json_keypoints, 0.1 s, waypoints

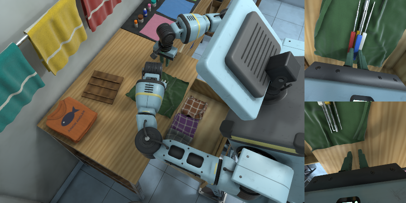R 584 -187 856, -1 0 -100, 100 1 -1, 19. L 544 3 837, 0 -1 -100, -100 3 0, 12. Base. Camera 262 494 1811, 24 -41 -88, -87 -48 -2
{"right": {"points": [584.3, -187.0, 975.5, 563.9, -187.2, 855.7, 603.2, -186.9, 855.4]}, "left": {"points": [543.6, 3.8, 957.3, 528.0, 3.4, 837.3, 560.1, 2.4, 837.4]}, "base": [0.0, 0.0, 0.000]}

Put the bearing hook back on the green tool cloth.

{"right": {"points": [584.6, -187.3, 975.0, 564.2, -187.6, 855.1, 603.4, -187.3, 854.9]}, "left": {"points": [544.5, 3.8, 950.2, 529.8, 3.5, 830.2, 559.6, 2.5, 830.2]}, "base": [-0.3, 0.0, 0.000]}
